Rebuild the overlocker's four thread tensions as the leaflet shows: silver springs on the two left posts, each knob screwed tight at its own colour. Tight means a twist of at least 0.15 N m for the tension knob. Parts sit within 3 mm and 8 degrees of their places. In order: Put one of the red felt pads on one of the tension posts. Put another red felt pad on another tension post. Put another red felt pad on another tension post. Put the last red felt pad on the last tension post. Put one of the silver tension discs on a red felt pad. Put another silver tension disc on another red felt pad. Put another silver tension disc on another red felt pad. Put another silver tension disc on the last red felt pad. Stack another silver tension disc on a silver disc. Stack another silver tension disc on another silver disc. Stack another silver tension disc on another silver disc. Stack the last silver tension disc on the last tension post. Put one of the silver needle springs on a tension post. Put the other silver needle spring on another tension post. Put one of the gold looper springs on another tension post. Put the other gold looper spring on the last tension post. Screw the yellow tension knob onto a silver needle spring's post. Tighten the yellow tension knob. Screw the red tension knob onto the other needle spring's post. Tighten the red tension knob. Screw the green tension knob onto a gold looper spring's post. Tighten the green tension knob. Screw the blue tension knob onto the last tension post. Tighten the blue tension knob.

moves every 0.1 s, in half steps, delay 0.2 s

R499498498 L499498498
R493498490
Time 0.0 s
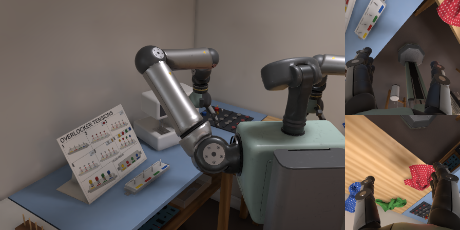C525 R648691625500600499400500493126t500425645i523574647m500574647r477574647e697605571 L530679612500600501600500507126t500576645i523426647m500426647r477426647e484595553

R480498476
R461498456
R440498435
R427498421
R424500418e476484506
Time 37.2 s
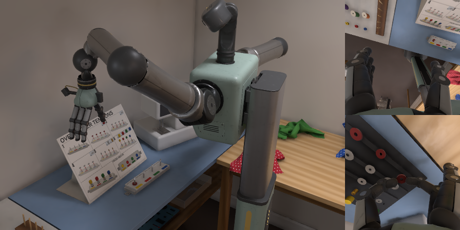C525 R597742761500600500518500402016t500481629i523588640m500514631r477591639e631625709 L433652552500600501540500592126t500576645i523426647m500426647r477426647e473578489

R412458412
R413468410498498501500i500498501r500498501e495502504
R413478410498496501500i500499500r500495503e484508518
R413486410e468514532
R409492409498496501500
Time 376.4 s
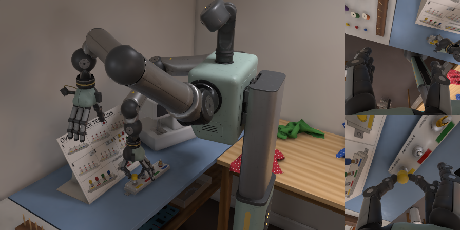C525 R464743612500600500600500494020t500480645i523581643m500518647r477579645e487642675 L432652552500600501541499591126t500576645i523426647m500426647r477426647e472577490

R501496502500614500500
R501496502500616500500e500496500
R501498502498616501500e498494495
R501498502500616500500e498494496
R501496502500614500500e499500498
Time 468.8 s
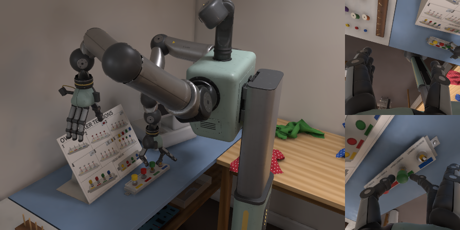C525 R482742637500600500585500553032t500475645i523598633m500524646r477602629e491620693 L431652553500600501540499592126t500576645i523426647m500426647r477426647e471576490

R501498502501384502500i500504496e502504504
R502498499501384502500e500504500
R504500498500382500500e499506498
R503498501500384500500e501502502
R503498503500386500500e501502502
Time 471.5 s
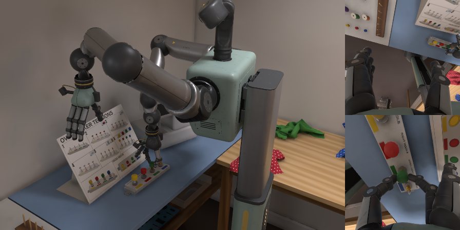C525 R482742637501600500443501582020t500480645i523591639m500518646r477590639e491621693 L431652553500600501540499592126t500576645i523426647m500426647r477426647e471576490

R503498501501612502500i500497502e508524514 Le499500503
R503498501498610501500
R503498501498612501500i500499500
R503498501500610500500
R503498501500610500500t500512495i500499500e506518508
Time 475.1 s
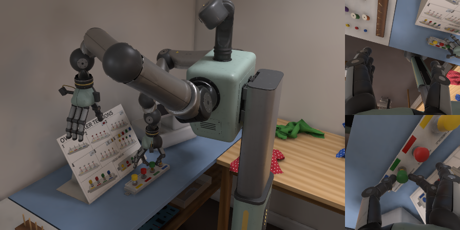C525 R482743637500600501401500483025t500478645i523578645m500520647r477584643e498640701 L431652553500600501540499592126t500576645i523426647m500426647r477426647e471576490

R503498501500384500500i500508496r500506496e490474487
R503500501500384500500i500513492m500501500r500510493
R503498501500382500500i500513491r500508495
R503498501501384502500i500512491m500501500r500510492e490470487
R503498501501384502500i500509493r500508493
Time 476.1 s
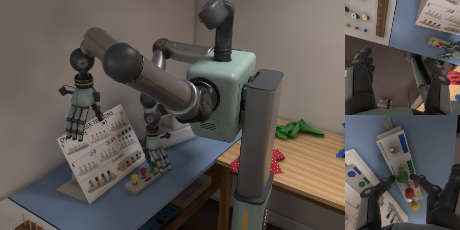C525 R482742637500600500571500430031t500475645i523601630m500524647r477601630e493625696 L431652553500600501540499592126t500576645i523426647m500426647r477426647e471576491

R503498501502384499500e493488485
R501500502500384500500
R504500500500382500500e502506505
R501496502501384502500
R503500501500386500500e501508502
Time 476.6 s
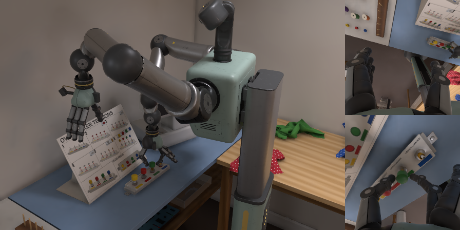C525 R482743637500600500595500532031t500475645i523602629m500524647r477603629e491620692 L431653553500600501540499592126t500576645i523426647m500426647r477426647e471577491

R502500499500384500500e502508504
R503498501500384500500e504510509
R503498501500382500500
R504500500500382500500e501508502
R503498501501384502500
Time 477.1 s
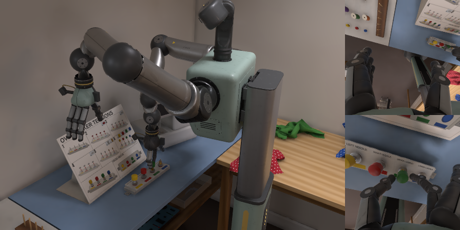C525 R482742637500600500514500599031t500475645i523602629m500524647r477603629e491622693 L431652553500600501540499592126t500576645i523426647m500426647r477426647e471576491

R503498501500386500500
R501498502500390500500
R503498501500432500500
R503498501500478500500
hold
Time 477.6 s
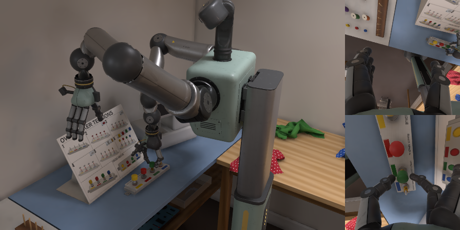C525 R482742637500600500415500553031t500475645i523602629m500524647r477603629e490618690 L431652553500600501540499592126t500576645i523426647m500426647r477426647e471576491

hold
Rt500502500m500498500
Rt500505500m500495500
hold
Rt500505500m500495500
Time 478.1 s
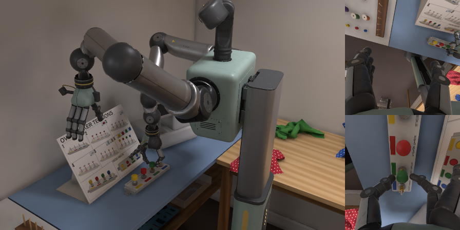C525 R482742638501600500413500549030t500475645i523602629m500523647r477603629e490618690 L431652553500600501540499592126t500576645i523426647m500426647r477426647e471576491

Rt500499500m500498500
Rt500504499i500499501m500493498r500499501
Rt500509497i500496504m500486495r500496503
Rt500513495i500494505m500480492r500493506
R504498500500508500500t500513495i500494505
R504498500500546500500t500513495i500494505r500494505
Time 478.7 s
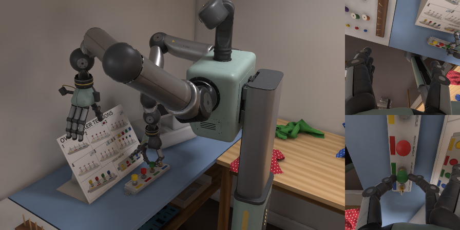C525 R482742637501600500413500550022t500479645i523601631m500519646r477600631e490618690 L431652553500600501540499592126t500576645i523426647m500426647r477426647e471576491

R503498501498588501500i500494505r500494505
R503498501498606501500i500493505r500493505
R503498501500610500500i500493505
R503498501500610500500
R503498501500612500500i500496502e507524516
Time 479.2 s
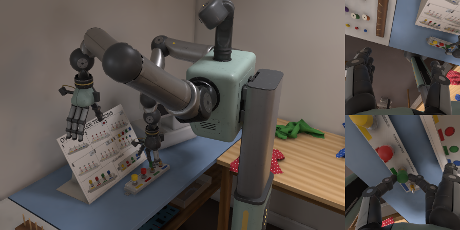C525 R482742637501600500461500592021t500480644i523591639m500518646r477590639e492622694 L431652553500600501540499592126t500576645i523426647m500426647r477426647e471576491

R503498501500612500500
R503498501500608500500
R503498501498610501500i500496502
R503498501500612500500i500495503e509524509
R503498501500610500500
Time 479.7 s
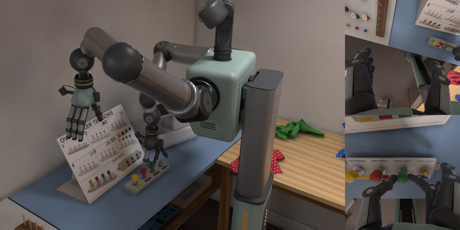C525 R482742637500600499569500572021t500480644i523585642m500518646r477586642e495632699 L431652553500600501540499592126t500576645i523426647m500426647r477426647e471576490

R503498501500610500500
R504498500500610500500e509524511
R504498500500610500500
R503498501500610500500
R503498501500610500500e507518506
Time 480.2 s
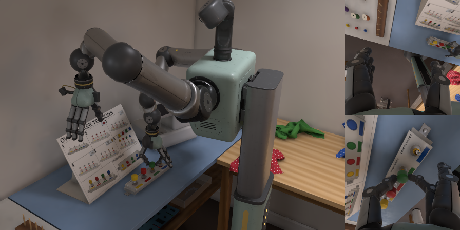C525 R482743637500600500599500487021t500480644i523581644m500518646r477586642e497637701 L431653553500600501540499592126t500576645i523426647m500426647r477426647e471576490

R504498500500610500500e501502502
R504498500500612500500e497492497
R503498501500610500500
R503498501500612500500e500502500
R503498501498612501500e497490497
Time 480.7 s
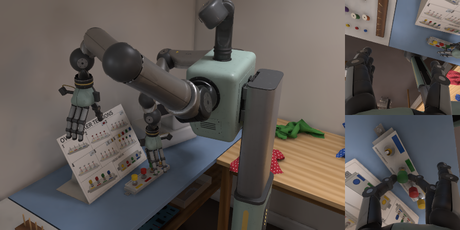C525 R482743637500600500538500408021t500480644i523581644m500518646r477586642e498640702 L431652553500600501540499592126t500576645i523426647m500426647r477426647e471576490

R503498501500610500500
R503498501500610500500e500502500
R503498501500610500500e497494499
R503498501500610500500
R503498501498610501500
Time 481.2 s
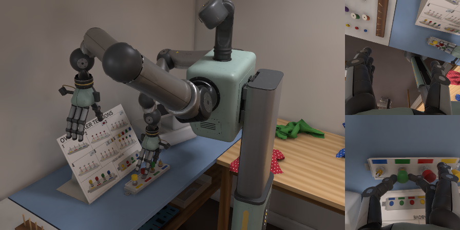C525 R482743637500600500439500421021t500480644i523581644m500518646r477586642e498640701 L431652553500600501540499592126t500576645i523426647m500426647r477426647e471576490

R503498501498610501500e506512504
R503498501500602500500e494486496
R503498501500564500500
hold
hold
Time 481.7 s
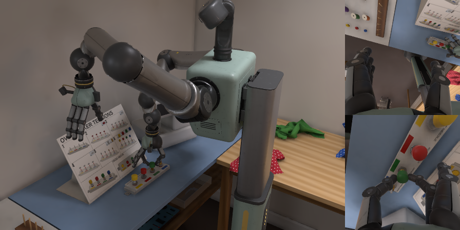C525 R482743637500600500400500507021t500480644i523581644m500518646r477586642e498641702 L431652553500600501540499592126t500576645i523426647m500426647r477426647e471576491

hold
R503498501500498500500t500506498m500490497r500501499
R503498501500494500500t500501500m500499500r500501500
R503498501500486500500t500499500m500501500
R503498501500472500500
R503498501501436502500t500499500m500500499e493484494
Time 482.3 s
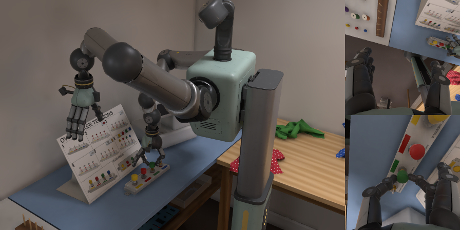C525 R482743637501600500400500509022t500479644i523581644m500519647r477585643e498641702 L431652553500600501540499592126t500576645i523426647m500426647r477426647e471576491

R503500501501400502500t500499500i500501499m500501500
R502498499500386500500t500497500m500503500r500499501
R503498501500386500500e490470493
R503498501500384500500r500500501
R503498501500382500500i500510494r500508495
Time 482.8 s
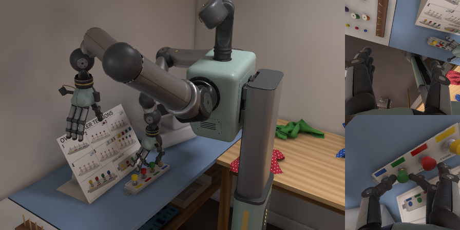C525 R482743637500600500417500444027t500477645i523581644m500521647r477587641e497637700 L431652553500600501540499592126t500576645i523426647m500426647r477426647e471576491

R503498501500384500500i500515491r500510493e491472491
R503500501501384502500i500515490r500508494
R502500499501382502500i500511491r500510492
R503500501500384500500t500499500r500508493e488474483
R503498501500384500500i500506495r500507494
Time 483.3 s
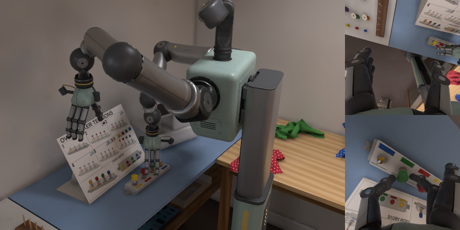C525 R482743637500600500513500401031t500475645i523596635m500523647r477594637e494629697 L431652553500600501540499592126t500576645i523426647m500426647r477426647e471576491

R503498501500384500500
R503498501501384502500e491472480
R503498501501382502500i500503497r500501499
R503498501500382500500e497494493
R501498502500382500500e501504502
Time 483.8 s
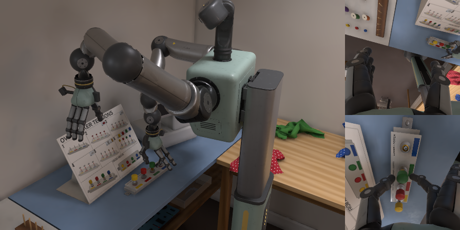C525 R482743637500600500594500467031t500474645i523601631m500523647r477602630e491622693 L431652553500600501540499592126t500576645i523426647m500426647r477426647e471576491

R503500503500386500500i500503497e502510504
R503498501501384502500e500506500
R500498500501382502500e500506500
R503500501500384500500e500504500
R503498501500384500500e502504504
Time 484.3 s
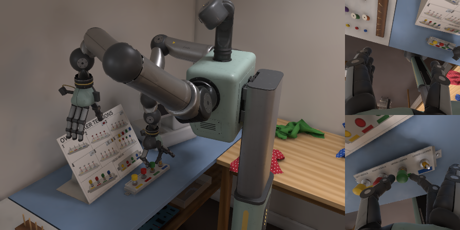C525 R482742638500600500571500570031t500474645i523600632m500523647r477602629e491621692 L431652553500600501540499592126t500576645i523426647m500426647r477426647e471576491

R503498501500384500500e499502498
R504500500500384500500e501508502
R503498501501384502500
R503498501501384502500
R503498501500390500500
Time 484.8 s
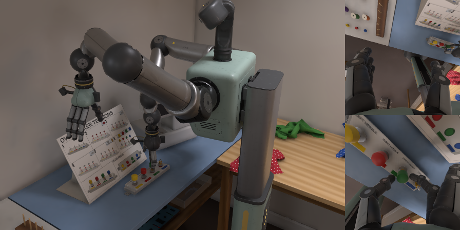C525 R482743637501600500469500595031t500474645i523600631m500523647r477602629e491622693 L431652553500600501540499592126t500576645i523426647m500426647r477426647e471576491

R503498501500432500500
hold
hold
hold
R503500501500500500500t500503500i500502498m500496500
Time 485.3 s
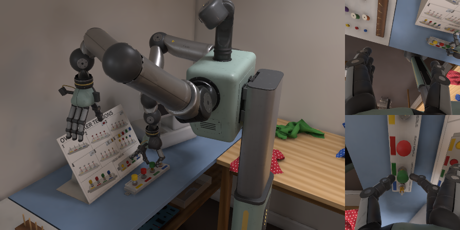C525 R482742637500600500413500549031t500474645i523600631m500523647r477602629e490618690 L431652553500600501540499592126t500576645i523426647m500426647r477426647e471576491

Rt500505500m500495500
Rm500495500
Rt500505500i500503497m500495500
Rt500505500m500499500
Rt500503499i500503497m500495498
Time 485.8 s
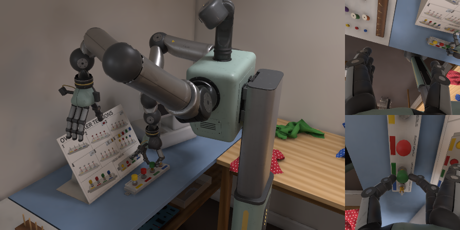C525 R482743637500600500413500549024t500478645i523599632m500520647r477602629e490618689 L431652553500600501540499592126t500576645i523426647m500426647r477426647e471576491

Rt500507497i500501499m500487495r500495504
Rt500511496i500497502m500480492r500494505
R503498501500526500500t500512496i500495504m500480492r500494505
R503498501500570500500i500495504m500480492r500494505
R503498501500600500500i500497502r500494505
R503498501498608501500i500498502r500493505e508524518
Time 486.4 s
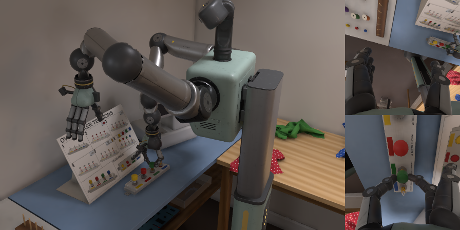C525 R482743637500600500422500562020t500480645i523593637m500518646r477597634e490618690 L431652553500600501540499592126t500576645i523426647m500426647r477426647e471576491

R503498501498608501500t500512495i500498501r500493504
R503498501500612500500i500498501r500494504
R501498502500612500500r500493504
R501498502500610500500r500493504
R501498502500610500500r500496502e508522514
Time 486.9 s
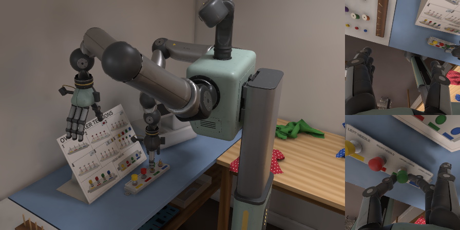C525 R482743637501600500513500599020t500480645i523586642m500518646r477588640e493626695 L431653553500600501540499592126t500576645i523426647m500426647r477426647e470575490

R501498502500610500500r500497502
R501496502500610500500r500497501
R501498502500610500500
R502498504501612502500e509522511
R503498503501612502500r500498501
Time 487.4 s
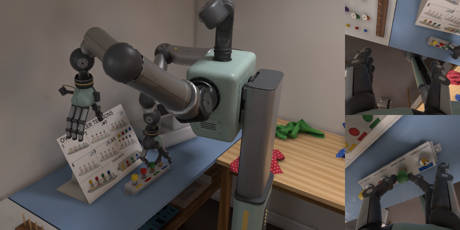C525 R482743637501600500592499539020t500480644i523584643m500518646r477580644e495633699 L431652553500600501540499592126t500576645i523426647m500426647r477426647e471576491

R503498503500610500500
R502498504498610501500e510520508
R503498503498612501500
R503498503500612500500e503508501
R503498503500610500500e496492495
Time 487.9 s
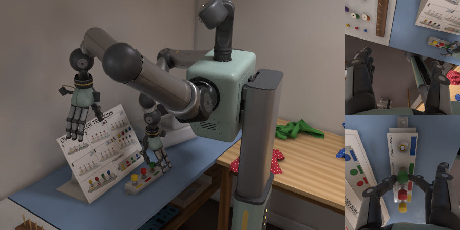C525 R482743637500600500579500439020t500480644i523584643m500518646r477578645e498640702 L431652553500600501540499592126t500576645i523426647m500426647r477426647e471576491

R503498503500610500500
R503498503500608500500e500502500
R503498503500610500500e496494495
R503498503500610500500
R503498501500610500500e497496497
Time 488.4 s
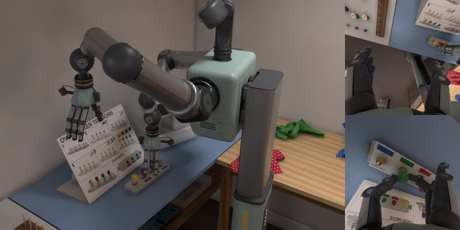C525 R482743638500600500486500401020t500480644i523584643m500518646r477578645e499641702 L431653553500600501540499592126t500576645i523426647m500426647r477426647e471576490

R504498500500612500500e494490496
R504498500500610500500
R503498501500610500500e507518506
R503498501498610501500
R503498501498586501500e506512504
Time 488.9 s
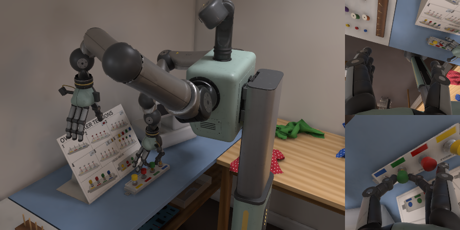C525 R482743637500600501407500462020t500480644i523584643m500518646r477578645e498642702 L431652553500600501540499592126t500576645i523426647m500426647r477426647e471576491

R503498501500542500500
hold
hold
R503496501500500500500
hold
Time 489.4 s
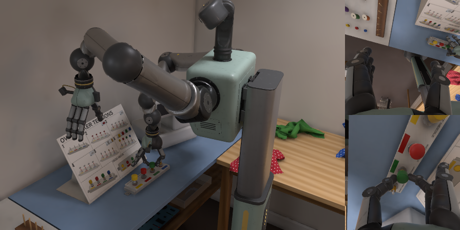C525 R482743637500600501401500511020t500480644i523584643m500518646r477578645e499644702 L431652553500600501540499592126t500576645i523426647m500426647r477426647e471576491

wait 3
R504496500
hold
hold
R504496500500498500500t500506498i500502499m500490497
R503496501500494500500t500501500i500501500m500499500
R503496501500486500500t500499500m500501500
R503498501500472500500
R503498501500436500500t500499499i500499500m500500499
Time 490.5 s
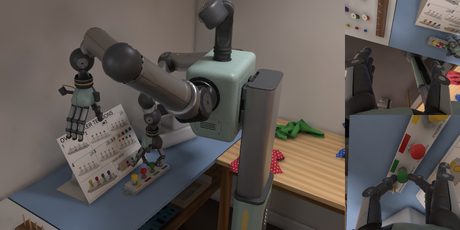C525 R482743637500600501400500508022t500479645i523584643m500519647r477578645e499644702 L431652553500600501540499592126t500576645i523426647m500426647r477426647e471576490

R503498501500402500500t500499500i500501500m500500499r500502499
R503498501500386500500t500496500i500502499m500503499r500504498e491474495
R503498501500384500500i500501500m500503499
R503498501500382500500t500498500i500502499m500503500
R503500501500382500500i500508495m500501500r500510494e490472493
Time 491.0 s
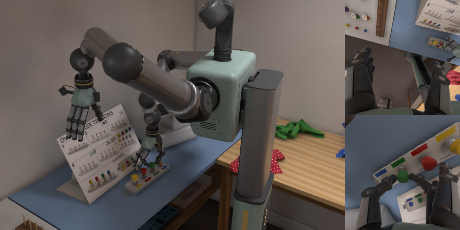C525 R482743638500600500424500435028t500477644i523586642m500522646r477580644e498639701 L431652553500600501540499592126t500576645i523426647m500426647r477426647e471576491

R501500502500384500500i500511492r500514492
R501498502501384502500t500499500i500508494r500515490
R503498501501382502500i500511491r500512491
R503498501500384500500r500505496e490470487
R503500501500384500500
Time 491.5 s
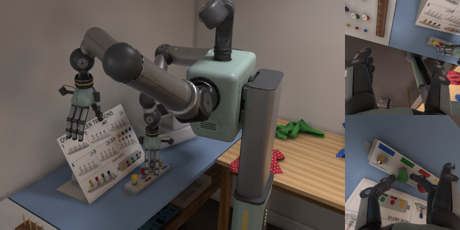C525 R482743638500600500513500401031t500475644i523592638m500524646r477595636e496634699 L431652553500600501540499592126t500576645i523426647m500426647r477426647e471576491

R503498501501384502500i500507494r500504497
R503498501500382500500i500504496r500504496e488474483
R503498501500382500500i500504496
R502500499501384502500r500504496
R503500501501382502500r500502498e489472476
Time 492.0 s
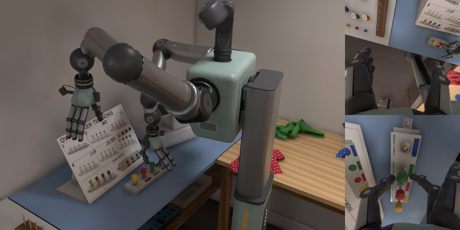C525 R482743638500600500594500467032t500475644i523601631m500524646r477599632e493626696 L431652553500600501540499592126t500576645i523426647m500426647r477426647e471576491

R503496501500384500500e496482491
R503496501500384500500e500494500
R503498501500384500500e502510504
R503502501500382500500r500505495
R503500501500384500500e501508502
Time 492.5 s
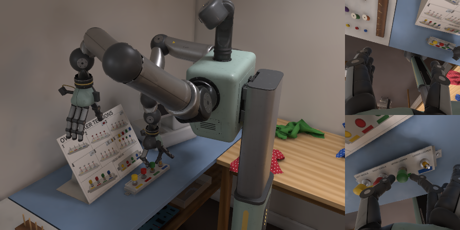C525 R482742637500600500564500577032t500475644i523602629m500524646r477597634e491621693 L431652553500600501540499592126t500576645i523426647m500426647r477426647e471576491

R503498501501384502500
R503500501501384502500e501508502
R502498499500384500500
R503498501500384500500
R501498502500390500500
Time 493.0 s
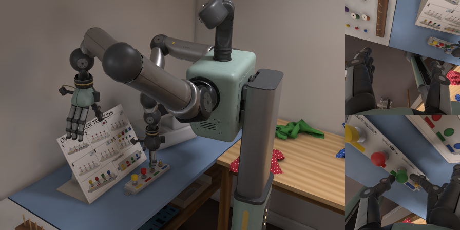C525 R482743638500600500469500595032t500475644i523603629m500524646r477598633e491622693 L431652553500600501540499592126t500576645i523426647m500426647r477426647e471576491

R503498501500432500500
R503498501500478500500
hold
hold
hold
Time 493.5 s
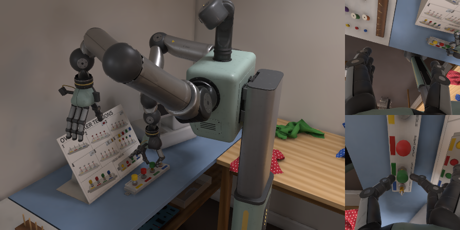C525 R482743638501600500413500549032t500475644i523603629m500524646r477598633e490618689 L431652553500600501540499592126t500576645i523426647m500426647r477426647e471576491

hold
R502500499
hold
R503500501
hold
hold
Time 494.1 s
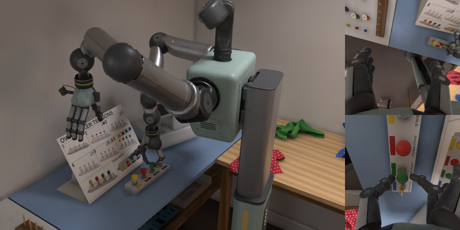C525 R482743638501600500413500549032t500475644i523603629m500524646r477598633e490618689 L431652553500600501540499592126t500576645i523426647m500426647r477426647e471576491

hold
Rt500502501m500498501
Rt500504501m500496501
hold
Rt500505500m500494500
Rt500506500m500494500
Rt500502499m500497499
Rt500510496i500497503m500485494r500503497
Rt500518492i500495504m500473487r500500499
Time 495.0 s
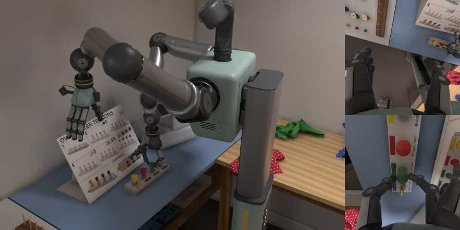C525 R482743638501600500413500549023t500479646i523603629m500520648r477598633e490618689 L431652553500600501540499592126t500576645i523426647m500426647r477426647e471576491

Rt500524489i500494505m500465481r500497502
Rt500523490i500494505m500466482r500496503
R503498501500526500500i500494505r500497503
R504498500500570500500i500493505r500498501
R504498500498600501500i500493505
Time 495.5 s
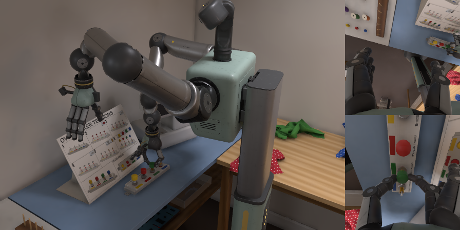C525 R482743638501600500417500556020t500480645i523595635m500518646r477590639e490619690 L431652553500600501540499592126t500576645i523426647m500426647r477426647e471576491

R503498501498608501500i500493504r500497502
R504498500500612500500i500493504r500494503
R504498500500610500500i500493504
R504498500500610500500i500493504
R504498500498612501500i500494503r500496502e510524513
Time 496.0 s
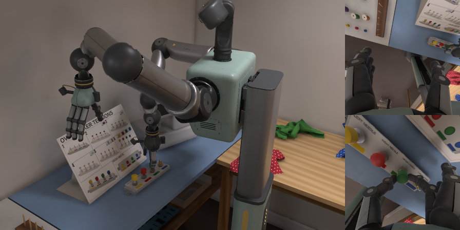C525 R482743637500600500502500600020t500480645i523585642m500518646r477584642e493627696 L431652553500600501540499592126t500576645i523426647m500426647r477426647e471576491

R504498500498612501500r500495502
R504498500498610501500
R504498500500610500500i500498501r500496502
R503498501499612498500e508522507
R502498499498610501500
